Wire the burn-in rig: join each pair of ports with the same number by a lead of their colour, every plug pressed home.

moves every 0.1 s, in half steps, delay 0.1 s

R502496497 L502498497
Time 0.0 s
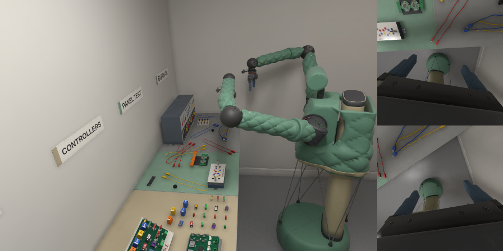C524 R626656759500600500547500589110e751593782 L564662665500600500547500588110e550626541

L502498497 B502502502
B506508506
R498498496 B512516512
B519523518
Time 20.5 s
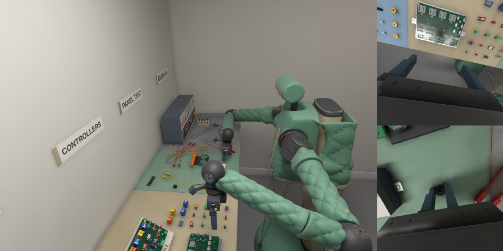C524 R545749632483599504520500598023e581710752 L514690433500600500520500598110e623684391

hold
hold
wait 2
R502486501
R502472501e490484500
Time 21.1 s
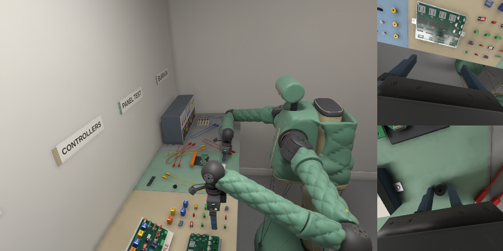C524 R545749632483599504520500598034e580710752 L514690433500600500520500598110e622684391

R502456501e487476501
R502446501e484470499
R503446502
R503454502
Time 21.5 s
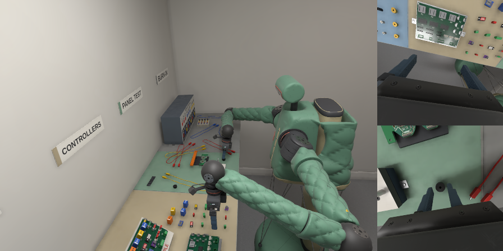C524 R545740632483599504519500598034e578704752 L514690433500600500520500598110e623684391

R502468501
R502480501
hold
hold
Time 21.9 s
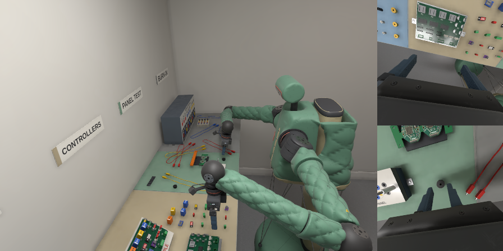C524 R545734632483599504520500598034e577701752 L514690433500600500520500598110e622684391

R502498501
hold
R501496503499500502490
R502492516499506502500
R502486533499512502500
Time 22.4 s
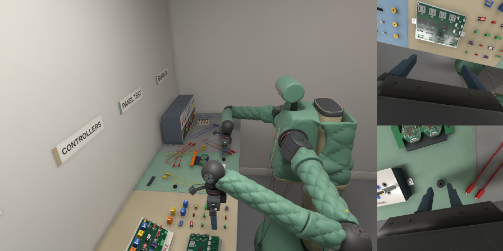C524 R545734632483598503520500598024e578701753 L514690433500600500520500598110e622684391

R501474559501522503500
R498464581502532504500
R498460593502536504500
R499458598502538504500
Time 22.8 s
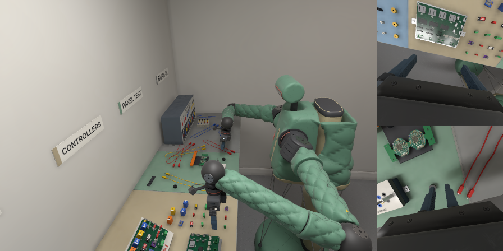C524 R544729645482598507537500593024e591696762 L514690433500600500520500598110e623684391

R498462600502538504500e583464549
R497468601504540505500e582466543
R498478603504540505500
R500486604504538505500
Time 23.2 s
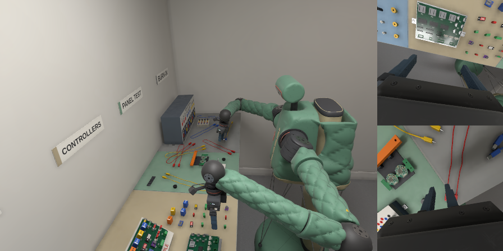C524 R543721666482597514562500578024e610689771 L514690433500600500520500598110e623684391

R499492605503536502500
R498496607503538502500
R499498605505538503500
R500498604505538503500
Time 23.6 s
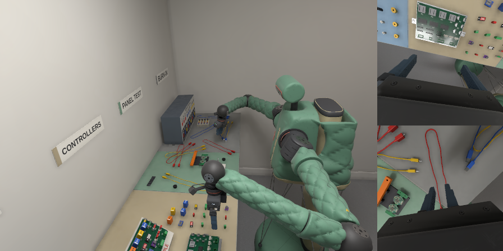C524 R543720689485597521581500558024e629686777 L514690433500600500520500598110e623684391

R500496607505538503500e566484513
R499496608506538502500e560482511
R500498607506538502500
R502498605504538501500
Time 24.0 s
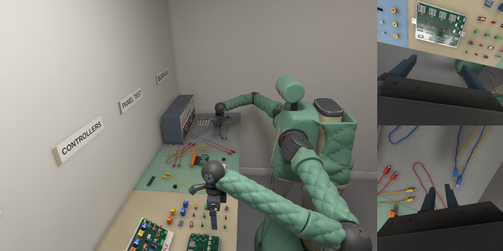C524 R542720711490596528594500534024e643682779 L514690433500600500520500598110e623683391

R500500607504538501500
R500498604506538502500
R502498605506538502500
R502496605506538502500
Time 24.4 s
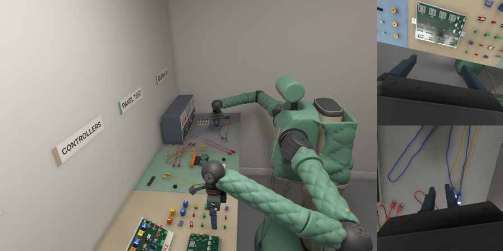C524 R542720733499594533600500505024e652681780 L514690433500600500520500598110e623683391

R502496605504538501500
R503498603504538501500
R502502605506538499500
R501506602506538499500
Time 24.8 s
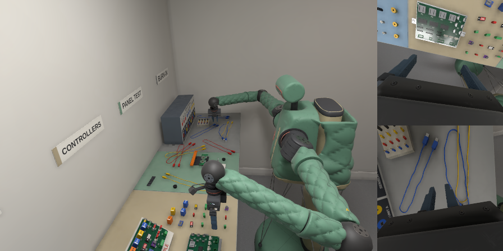C524 R542720755508593535597500477024e656680780 L514690433500600500520500598110e623683391

R500508599506536499500
R503512603506538499500e490500500
R503516599506538499500e486500500
R503520599506538499500
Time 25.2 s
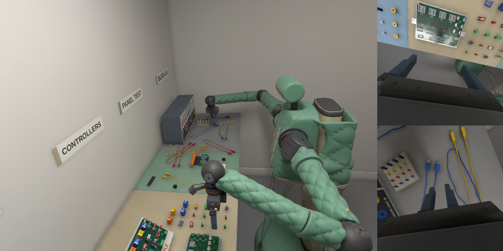C524 R542723777519592534587500451024e656680780 L514690433500600500520500598110e622684391

R501530588504532498500
R501540573504528498500
R500546546504518498500
R502550523503508499500
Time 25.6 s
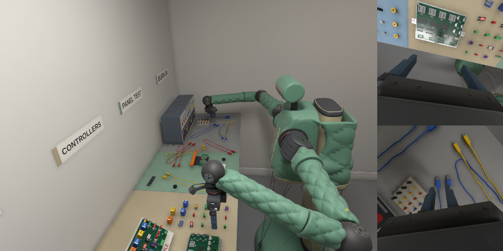C524 R543730794529591531574500432024e653682780 L514690433500600500520500598110e622684391

R503538507
R502522501
R501508498
hold
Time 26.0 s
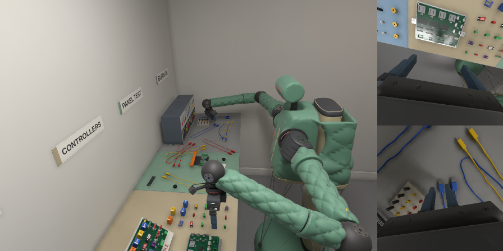C524 R543738796529591531572500431024e653683780 L514690433500600500520500598110e623684391

R501498498
hold
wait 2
R500508500500506500500
R500520500500510500500
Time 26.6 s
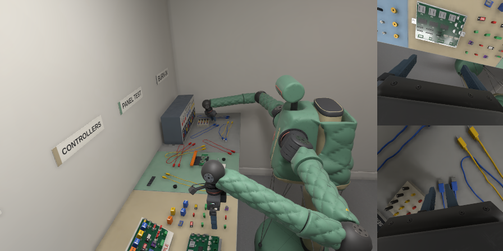C524 R543738796529591531572500431024e653683780 L514690433500600500520500598110e623684391

R500530500500510500500
R502532501500508500500
R502530501
R503524499
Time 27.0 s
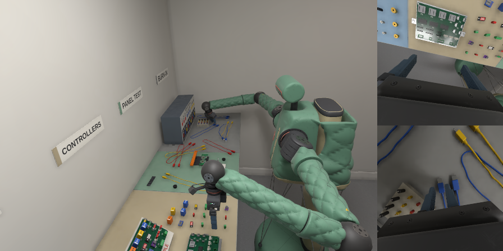C524 R542745796532590529567500426024e651685780 L514690433500600500520500598110e622684391

R503518499
R503514499
hold
R500502500
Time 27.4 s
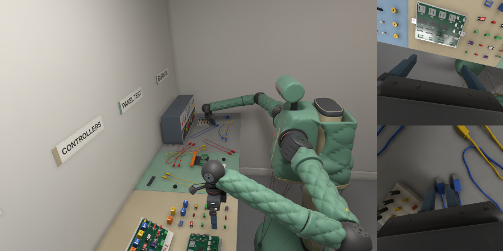C524 R542749796532590529567500426024e651686779 L514690433500600500520500598110e623684391

R500500500500500500476
hold
hold
hold
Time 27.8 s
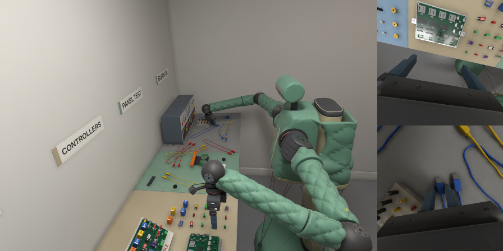C524 R542749796532590529567500426015e651686779 L514690433500600500520500598110e623684391

hold
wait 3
R503480499
R503458499
R498430499499496502500
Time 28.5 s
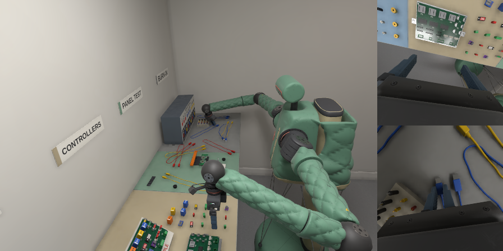C524 R542747796532590529568500426015e651685780 L514690433500600500520500598110e623684391

R497414498500490500500e494482501
R491416496500478500500
R485432494500468500500
R480450494500460500500
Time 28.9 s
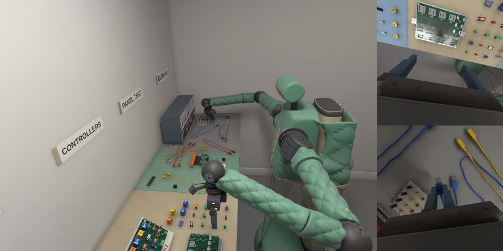C524 R540731795528591532576500435015e652682780 L514690433500600500520500598110e623684391

R480464494500460500500
R482470495500460500500
R480470494500460500500
R480470494500460500500
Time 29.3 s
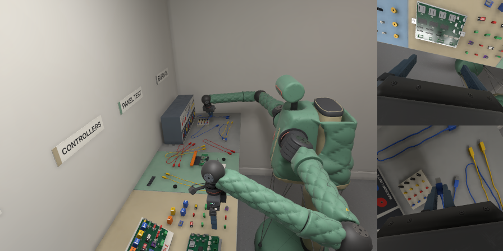C524 R536723794517591539591500460015e653681780 L514690433500600500520500598110e623684391

R481470492500460500500
R480470491500460500500
R480470491500460500500
R480470491500460500500
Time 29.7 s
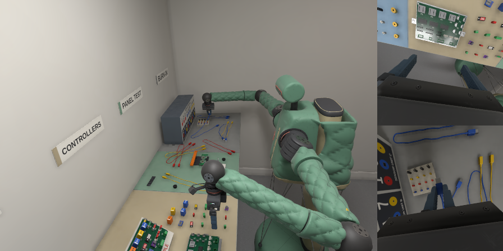C524 R531717793506591542599499488015e654680780 L514690433500600500520500598110e623684391

R481470492501462503500
R480470491501460503500
R480472491500460500500
R480480491500460500500
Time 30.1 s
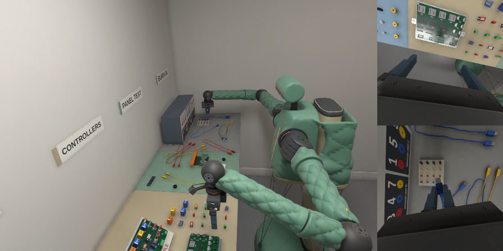C524 R527712791493590542598500517015e655679780 L514690433500600500520500598110e623684391

R480486491500460500500
R479494488500460500500
R477504487499462502500
R477512487499462502500
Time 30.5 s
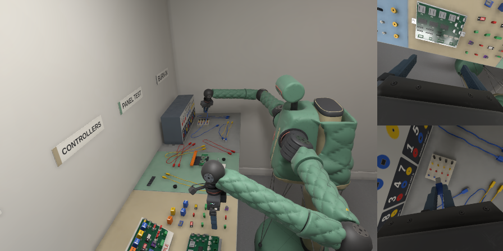C524 R521710788481590538589500545015e656678780 L514690433500600500520500598110e623684391

R477518487500460500500
R478522485500460500500e497498501
R477522487500460500500 Le493504500
R477520487499460502500
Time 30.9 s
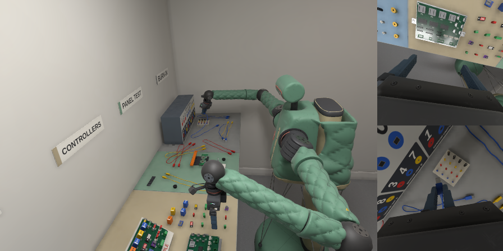C524 R516714786471590531573500569015e657678780 L514690433500600500520500598110e622684391

R478524485499460502500
R478520485500460500500
R478520485500462500500
R477524484500460500500e487502501
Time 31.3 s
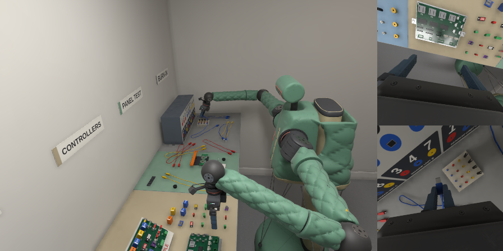C524 R511719783463591521549500587015e657680780 L514690433500600500520500598110e622684391

R475528488500462500500
R468534490499466502500
R465542495499474502500
R464542500500484500500
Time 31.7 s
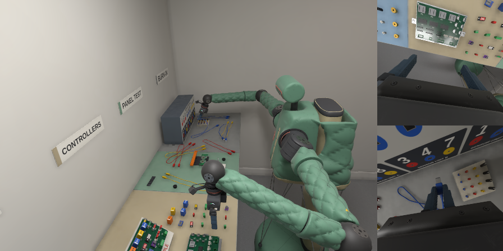C524 R505727780459591510525500597015e653681780 L514690433500600500520500598110e622684391

R466538504
R475528505502498501500
R486518503
R496506502
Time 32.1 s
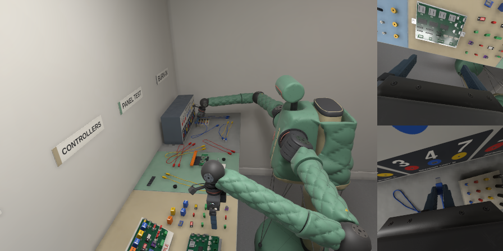C524 R498734781458590508520500598015e647684779 L514690433500600500520500598110e622684391

hold
hold
hold
R492496502
